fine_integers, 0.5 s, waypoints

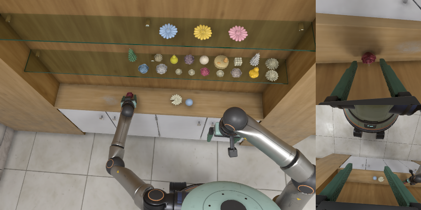R 285 2 524, 0 0 -100, 0 100 0, 80. L 645 462 42, 68 15 -72, -20 98 2, 56. Camera 15 156 1480, 38 9 -92, 8 -99 -6
28489,182,52418,22,31411,23,8000,64492,46243,4232,-2246,23634,1159,5590

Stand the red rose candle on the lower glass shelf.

28515,184,52391,27,31415,24,8000,67033,46469,1788,-2144,23643,1114,5590
